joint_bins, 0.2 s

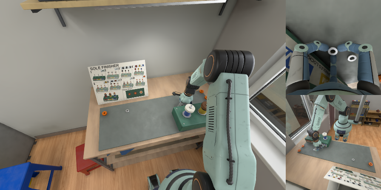R joints 23 46 94 6 34 33, 473 -216 808, 0 1 -100, 48 -88 -1, 25, tips 0 -22 133, 17 10 132, -18 10 132. Torso joints 286. Base. Camera 47 194 1534, 63 -13 -76, -21 -98 0

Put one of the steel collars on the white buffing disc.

128 128 128 128 128 128 32 128 130 128 127 127 128 129 126 128 128 128 128 128
